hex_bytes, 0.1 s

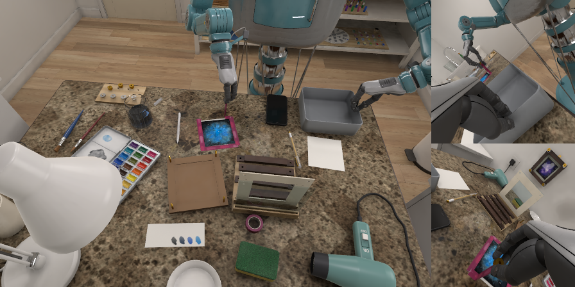R 39 570 624, 0 100 0, 15 0 -99, 8, tips 14 34 124, 25 56 125, 6 59 125. L 475 612 617, -18 98 3, 98 18 -11, 0, tips 15 -39 124, 21 -51 126, 5 -52 125. Base. Camera 672, 0 80 60, 100 0 0

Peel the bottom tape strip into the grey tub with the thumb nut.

8568047B4800800800FFF800800800800800800800800800800800800800800800FFF800800800800800800800800800800800800
